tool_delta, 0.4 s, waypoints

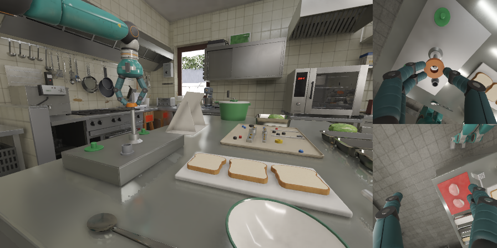R 519 -213 -219, 0 100 0, -71 0 71, 126, tips 0 -75 146, 12 74 147, -12 74 147. L -207 15 583, -3 100 4, 99 2 13, 32, tips 0 25 146, 12 -26 146, -12 -23 146. Base. Head 45 10. Camera 230, 0 17 98, 100 0 0

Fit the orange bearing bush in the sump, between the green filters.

R500500500 L500501510500500500485t500493498i500509497m500504499 B500500500
